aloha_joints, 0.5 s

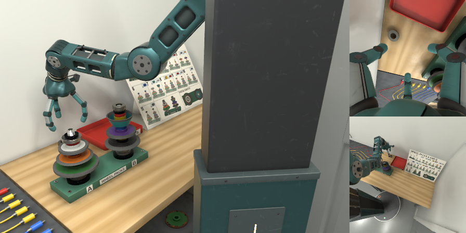R joints -71 35 64 -24 -66 -142, 297 503 125, 0 0 -100, -81 -59 0, 99, tips 0 -58 152, 50 29 152, -50 29 152. Torso joints 826. Base. Camera -628 197 541, 91 -6 -41, -7 -100 -1
[-1.237, 0.612, 1.111, -0.412, -1.158, -2.476, 0.67, 0.000, -0.058, 0.152, 0.050, 0.029, 0.152, -0.050, 0.029, 0.152, 0.826, 0.000, 0.000, 0.000]

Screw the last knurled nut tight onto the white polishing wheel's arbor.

[-1.238, 0.611, 1.117, -0.412, -1.162, -2.477, 0.67, 0.000, -0.059, 0.152, 0.050, 0.029, 0.152, -0.050, 0.029, 0.152, 0.789, 0.000, 0.000, 0.000]
